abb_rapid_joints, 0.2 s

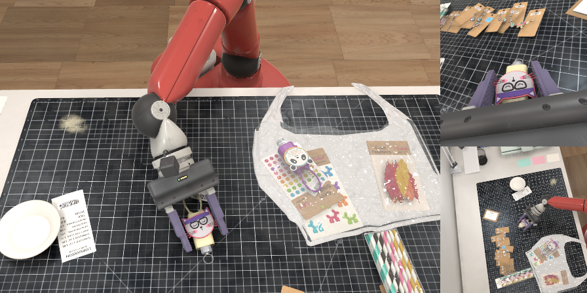R joints 61 20 -8 83 61 50 103, 439 -528 22, 80 -28 -53, -34 -94 -3, 57. Torso joints 148. Camera 649 -718 684, -39 42 -82, 72 69 1
MoveAbsJ [60.8,19.6,-8.2,82.8,61.4,49.9,103.2], vmax, fine, tool0;
g_MoveTo 56.8;
Set_torso [148.5];

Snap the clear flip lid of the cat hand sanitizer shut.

MoveAbsJ [58.3,22.3,-10.6,75.1,54.3,54.3,114.8], vmax, fine, tool0;
g_MoveTo 42.0;
